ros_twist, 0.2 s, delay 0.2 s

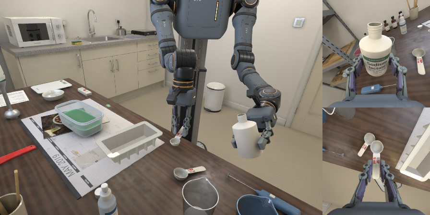R 612 -151 139, 15 0 -99, -50 -87 -8, 20. L 730 23 174, 75 -61 -24, -65 -62 -45, 62. Camera 1157 -243 501, -89 4 -45, 3 100 2

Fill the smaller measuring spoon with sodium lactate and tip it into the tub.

right_twist: {linear: {x: 0.009, y: 0.020, z: 0.039}, angular: {x: 0.05, y: -0.14, z: 0.72}}
right_gripper: {position: 0.012}
left_twist: {linear: {x: 0.038, y: 0.002, z: 0.035}, angular: {x: 0.43, y: -0.48, z: -0.08}}
left_gripper: {position: 0.056}
